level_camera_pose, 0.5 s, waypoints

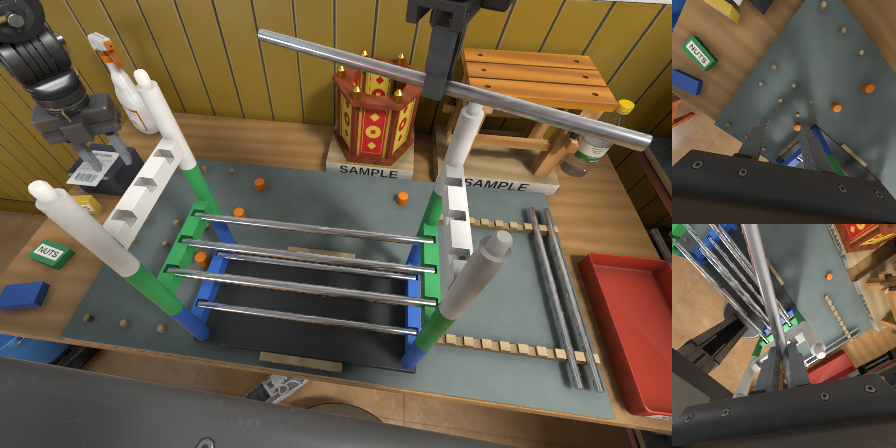R 108 191 322, 4 100 -1, 53 -1 85, 13. L -432 436 461, 0 100 0, 94 0 35, 43. Base. Head 9 54. Camera 717, 0 81 58, 100 0 0
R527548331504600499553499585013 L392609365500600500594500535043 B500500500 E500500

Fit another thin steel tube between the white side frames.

R498560333505600499517500599000
